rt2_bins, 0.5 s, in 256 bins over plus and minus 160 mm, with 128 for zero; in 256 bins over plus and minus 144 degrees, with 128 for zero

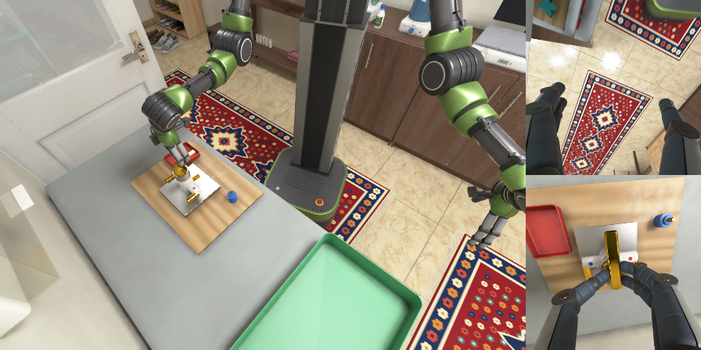R 594 -305 180, 3 10 -99, 33 94 11, 12, tips 0 -13 146, 12 17 147, -12 17 147. L 442 594 140, 0 0 -100, -100 0 0, 126, tips 0 75 145, 12 -74 147, -12 -74 147. Base. Camera 973 209 828, -53 -28 -80, -41 91 -5

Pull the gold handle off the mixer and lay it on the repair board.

0 127 128 151 128 128 128 255 128 146 114 128 112 118 128 113 119 128 128 128 128 128 128 0 128 128 128 128 128 128 128 128 128 128 128 128
